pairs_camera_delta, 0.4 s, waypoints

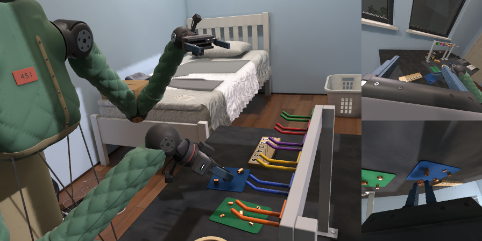R 123 146 896, 80 46 38, -28 -27 92, 16. L 110 -250 1141, 50 36 -79, -87 22 -45, 110. Camera 504, -11 -93 -36

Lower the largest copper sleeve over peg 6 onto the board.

R: position x=+5 y=-38 z=-2 rotation rx=-23.8 ry=-11.5 rz=-8.6 grip=-3 | L: position x=+0 y=+0 z=+0 rotation rx=+0.0 ry=+0.0 rz=-0.1
